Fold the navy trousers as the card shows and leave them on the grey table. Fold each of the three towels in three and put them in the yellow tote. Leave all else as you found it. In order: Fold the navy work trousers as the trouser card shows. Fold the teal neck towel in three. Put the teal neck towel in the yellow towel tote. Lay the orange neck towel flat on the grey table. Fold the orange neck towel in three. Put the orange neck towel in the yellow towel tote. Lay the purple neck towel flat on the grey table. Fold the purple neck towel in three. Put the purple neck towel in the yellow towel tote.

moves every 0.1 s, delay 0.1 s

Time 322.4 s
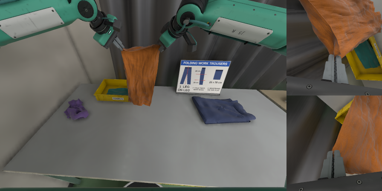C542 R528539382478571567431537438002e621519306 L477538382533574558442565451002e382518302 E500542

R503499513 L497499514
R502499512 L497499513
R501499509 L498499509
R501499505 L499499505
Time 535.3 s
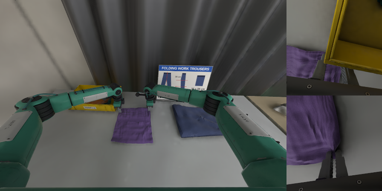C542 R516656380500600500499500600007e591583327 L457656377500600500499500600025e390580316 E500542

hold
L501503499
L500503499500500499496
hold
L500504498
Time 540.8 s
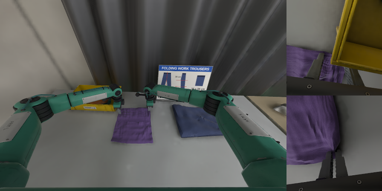C542 R516656380500600500499500600007e591582327 L457656376500600500499500600042e389580315 E500542

hold
hold
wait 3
L500503499500500500496
hold
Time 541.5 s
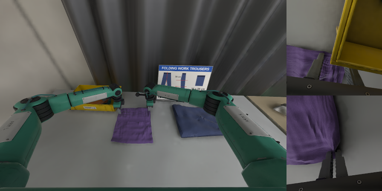C542 R516656380500600500499500600007e591582327 L457656376500600500499500600039e389580315 E500542

L500503497500500500495
hold
L500503496499500500495
hold
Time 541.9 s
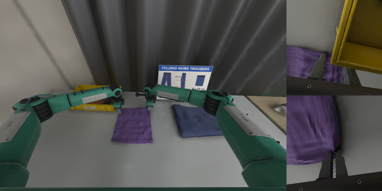C542 R516656380500600500499500600007e591582327 L457656375500600500499500600029e389580315 E500542

L500503497500500500496
L500503496
L500504496499500500495
L500504496
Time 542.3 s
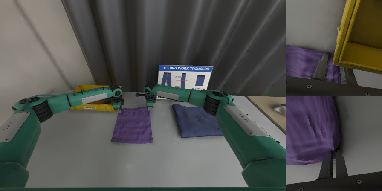C542 R516656380500600500499500600007e591582327 L457656375500600500499500600021e389580314 E500542

L500503496500500500496
hold
L500504496499500500495
hold
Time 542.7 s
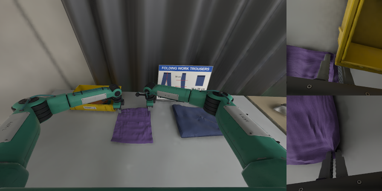C542 R516656380500600500499500600007e591582327 L457656374500600500499500600013e388580314 E500542

L500503496499500501497
hold
L500504496500500500497
hold
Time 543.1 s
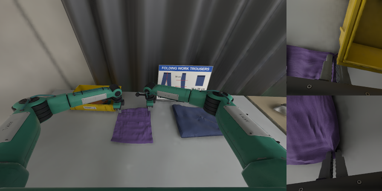C542 R516656380500600500499500600007e591582327 L457656374500600500499500600003e388580314 E500542

L500503495
hold
L500504495
hold
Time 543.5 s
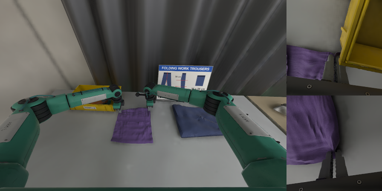C542 R516656380500600500499500600007e591582327 L457656373500600501499499600003e388580314 E500542

hold
hold
hold
hold
L500503496
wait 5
R500499499
R500497499 L500502497
R500496499 L500500496
R500495499 L500499496
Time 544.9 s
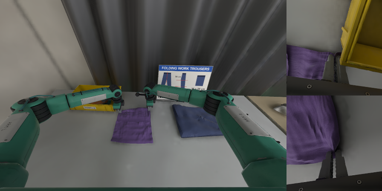C542 R516655379500600500499500600007e591582327 L457656372500600500499500600003e388580313 E500542

R500493498 L499497497
R501492498 L499494498
R501491497 L500492498499500500495
R500490496 L501492497
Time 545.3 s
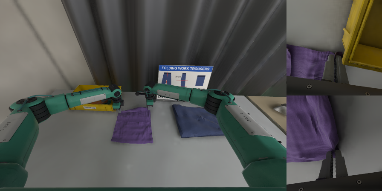C542 R516652379500600500499500600007e592581327 L457654372500600499499501600003e387580313 E500542

R500488495 L501491496
R500488494 L500490495
R501487493 L500489494
R500486491 L500489493
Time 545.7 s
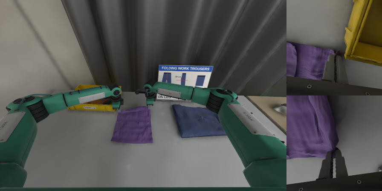C542 R516647377500600500499500600007e594578327 L457651370500600499499501600003e386578313 E500542

R501485490 L501488492499499501500
R501484487499500500500 L501487491
R501484484 L501487489499500500500
R500484482499500500500 L500488487
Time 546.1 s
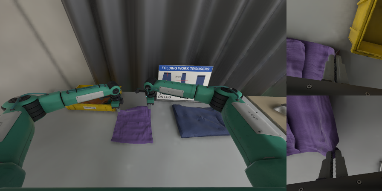C542 R516640371500600499499501600007e597575327 L457645366500600497499503600003e384576312 E500542

R500483481499500500500 L500487486499500500500
R501483480499501500500 L500487485499500500500
R501485479498501500500 L501488485499500500500
R501486478498500500500 L501489484499500500500
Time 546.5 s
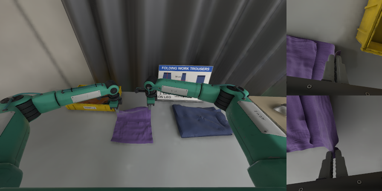C542 R516634363500600497499503600007e600573326 L457641361500600496498504600003e381574310 E500542

R501487478 L501490484498500500500e496494498
R501489477499500500500 L500491483
R500491477 L500493483
R500493478499500500500 L500495484499500500500
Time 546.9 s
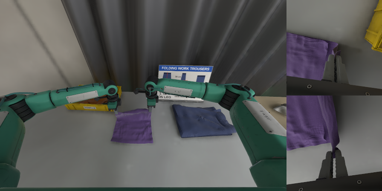C542 R516630354500600496499504600007e603571325 L457637354500600495499505600003e378572308 E500542

R501496479498500500500 L501497484
R501499480 L501499484498500500500
R501502479499500500500 L501501483
R501505478499500500500 L500502483
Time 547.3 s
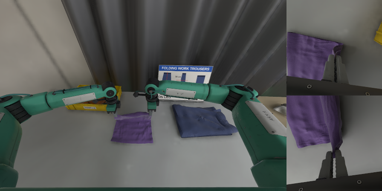C542 R516629345500600494499506600007e606571324 L457637347500600493498507600003e376572307 E500542

R501507478498500500500 L500504482499500500500
R501508478 L500505482498500500500
R501509478498500500500 L501506482
R501511478 L501507482499500500500
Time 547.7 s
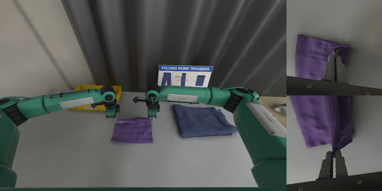C542 R516633336500600492499508600007e607574323 L457639340500600491499509600003e374574304 E500542

R500511480499500500500 L501508483498500500500
R500512481499500500500 L500508484e499503498
R501512483498500500500 L500508486e500501499
R501512485 L500508488499500501500
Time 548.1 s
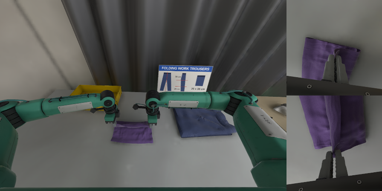C542 R516638328500600490499510600007e608578322 L457643333500599489499511599003e373575303 E500542

R501512487499500500500 L501508489498500500500
R500513488499500500500 L501509490
R500514490499500500500 L500510491499500500500
R500514491499500500500 L500510492
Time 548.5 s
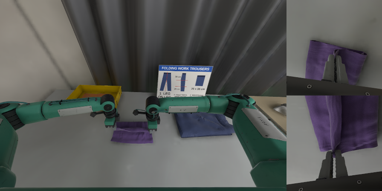C542 R516644324500599489499511599007e608582321 L457647329500599487499513599003e372577302 E500542

R501513492499500500500 L501509493499500500500
R501512494 L501508495499500500500
R501510495499500500500 L501507496499500500500
R500509496 L500506497
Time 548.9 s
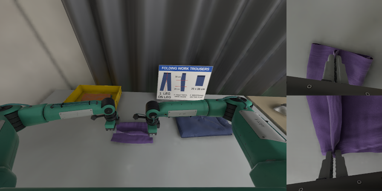C542 R517650321500599487499513599007e608585320 L457651327500599486499514599003e373580302 E500542

R500507497 L500504497
R500505497 L500503498
R501504498 L500503498499500500500
R501503498 L501502498
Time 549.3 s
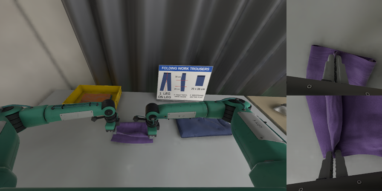C542 R516653320500599487499513599007e608587320 L457653327500599485499515599003e373581301 E500542

hold
hold
hold
R500498496500500500506 L499499496500500500511
R500497493500500500519 L499498493500500500524
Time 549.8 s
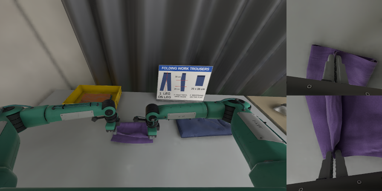C542 R516653320500599487499513599007e608587320 L457653327500599485499515599004e372581301 E500542

R501497490 L500498490
R501497489 L501497488
R501496487 L501496487
R501495487e501496501 L501494487
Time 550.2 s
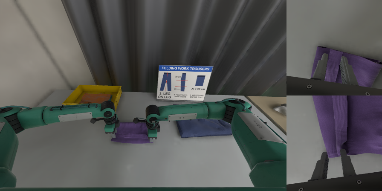C542 R517652315500599487499513599026e608587320 L457653322500599485499515599027e371581300 E500542

R500493492 L501493491500499501500
R500491497500502500503 L500491497501498501503
R500486499500503500500 L500486500501497500500
R501482500501504500503 L500481500501496500500
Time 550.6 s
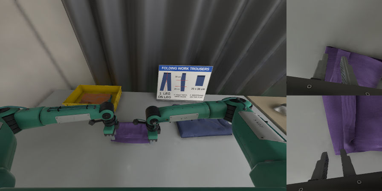C542 R517649313500599487501513599029e608585320 L457650320500599486497514599030e370579299 E500542

R501481500501506500500 L501481499501495501500
R501483500501507500503 L501483499501493501505
R500487505501509499500 L501487503501491501500
R499490512502511499503 L501490508502488501503e500494502
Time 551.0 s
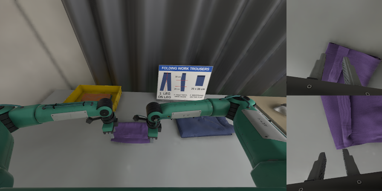C542 R517642314499599488510512599035e609581321 L457642320500599487487513598035e369576299 E500542

R498493520502513499500 L501492513503487501500e501494503
R498494526502513499503 L500493517503487501504e502497503
R498495530502513499500 L500494519502487501500e503498504
R498495531503513499503 L501495520502487501503e504499505
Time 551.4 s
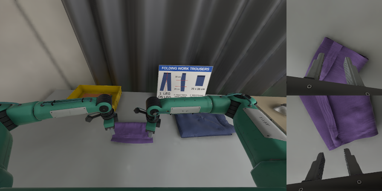C542 R516639324499600491529509595041e608580322 L457639327501600491469509595042e370575301 E500542

R498496528503513499500 L501496520503487501500e504498505
R499498524502513499503 L500498519503488501500
R500499520502512500500 L500499516503488501500
R500500518503512500500 L500500515502487501505
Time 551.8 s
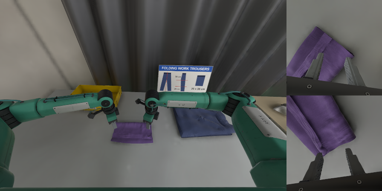C542 R515638336499600494547506588047e607578322 L457638335501600495451505587045e372574302 E500542

R500502515503513499503 L501501513502487501500
R500502513502513499505 L501502513503488501500
R500503511502511499500 L500502511503489501500
R501503508502510499500 L500502509502490501503
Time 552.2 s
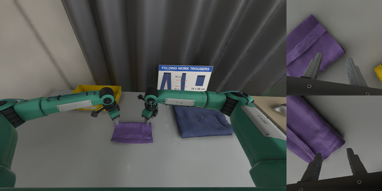C542 R515639343499600498564502577052e605579323 L457639342500600499434501575050e373575304 E500542

R501502505502507500500 L500502507501493501500
R500501503501504500500 L501501504501495500500
R500500501500502500500 L501500501
hold
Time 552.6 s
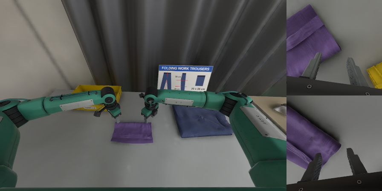C542 R515640345500600499570501572052e605580323 L457640344500600500428500570053e374576304 E500542

hold
hold
R501502498 L501501499
R501505498 L501504499
R501508497500500501500 L500509498499500499500
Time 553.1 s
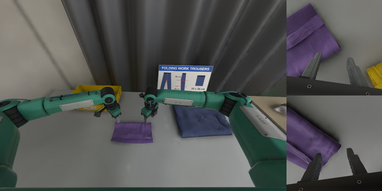C542 R515641345500600499570501572052e605580323 L457641344500600500428500570053e374576304 E500542

R502511496499500502500 L500512498498500498500
R502513496 L501513498
R501514497499500501500 L501513498499500499500
R501514498499500501500 L501514499499501499500
